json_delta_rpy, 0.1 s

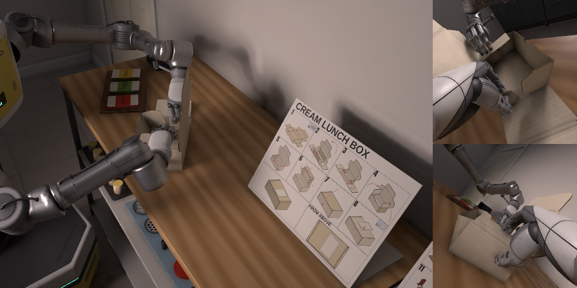R 662 -111 72, 4 65 -76, -4 76 65, 60, tips 13 15 134, 25 89 135, 7 92 135, -11 87 131. L 665 84 43, 1 0 -100, -8 100 0, 0, tips 18 -43 121, 20 -56 123, 7 -49 68, -11 -46 60. Base. Camera 929 -1182 920, -8 79 -60, 99 10 0

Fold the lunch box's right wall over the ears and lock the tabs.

{"right": {"position": {"x": 0.5, "y": -0.1, "z": -1.2}, "rotation": {"roll": -2.3, "pitch": -3.0, "yaw": -1.8}, "grip": 0.39, "thumb": {"thumb_x": -0.9, "thumb_y": 0.5, "thumb_z": 0.0}, "ring": {"ring_x": 0.0, "ring_y": -2.8, "ring_z": 0.0}}}
